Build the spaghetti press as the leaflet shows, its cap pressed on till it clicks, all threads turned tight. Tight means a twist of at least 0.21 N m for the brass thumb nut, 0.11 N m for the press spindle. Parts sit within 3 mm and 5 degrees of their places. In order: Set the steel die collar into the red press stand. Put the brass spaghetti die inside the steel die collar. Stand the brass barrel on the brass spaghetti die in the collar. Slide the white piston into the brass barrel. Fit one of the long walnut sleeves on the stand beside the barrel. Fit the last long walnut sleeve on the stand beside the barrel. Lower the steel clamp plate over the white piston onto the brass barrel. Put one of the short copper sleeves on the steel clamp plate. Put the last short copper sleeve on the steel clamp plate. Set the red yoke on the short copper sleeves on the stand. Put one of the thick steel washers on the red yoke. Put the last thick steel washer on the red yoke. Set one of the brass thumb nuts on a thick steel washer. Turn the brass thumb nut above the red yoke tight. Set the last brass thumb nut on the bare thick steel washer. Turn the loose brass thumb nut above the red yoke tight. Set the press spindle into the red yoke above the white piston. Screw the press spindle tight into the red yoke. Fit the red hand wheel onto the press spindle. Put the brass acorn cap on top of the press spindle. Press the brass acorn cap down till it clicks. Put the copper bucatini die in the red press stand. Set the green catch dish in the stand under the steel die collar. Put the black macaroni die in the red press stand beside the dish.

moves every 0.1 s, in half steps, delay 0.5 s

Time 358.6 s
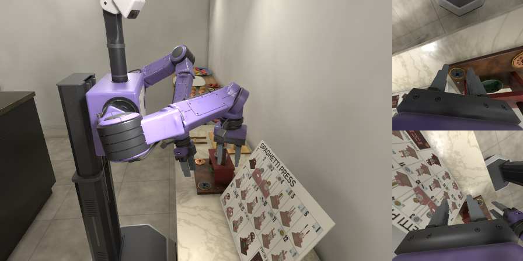C524 R526606419500600500403500525044e463556365 L495651471523597489542500591044e484541538

hold
hold
hold
hold
hold
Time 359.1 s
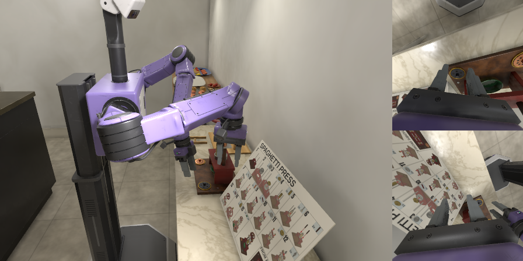C524 R526606419500600500403500525044e462556365 L495651471523597489542500591044e484541538

hold
hold
hold
hold
hold
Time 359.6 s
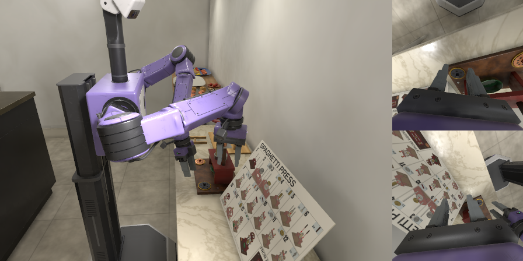C524 R526606419500600500403500525044e462556365 L495651471523597489542500591044e484541538

done
